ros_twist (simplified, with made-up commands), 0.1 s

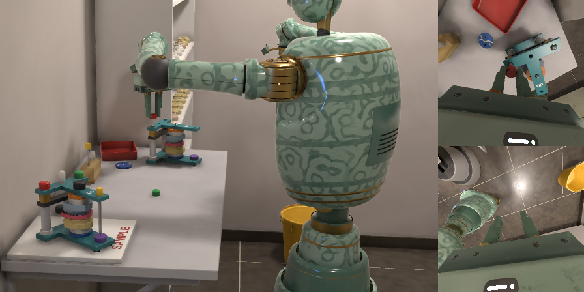R 416 -351 1041, -1 1 -100, 49 -87 -2, 40. L 540 221 1017, -1 0 -100, -29 -96 0, 22. Base. Camera -849 1653 1486, 59 -76 -28, -78 -62 3

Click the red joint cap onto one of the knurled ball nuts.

right_twist: {linear: {x: 0.000, y: 0.000, z: 0.000}, angular: {x: 0.00, y: 0.00, z: 0.00}}
right_gripper: {position: 0.040}
left_twist: {linear: {x: 0.003, y: -0.001, z: -0.032}, angular: {x: 0.00, y: 0.00, z: 0.00}}
left_gripper: {position: 0.000}
cmd_vel: {linear: {x: 0.000, y: 0.000}, angular: {z: 0.00}}
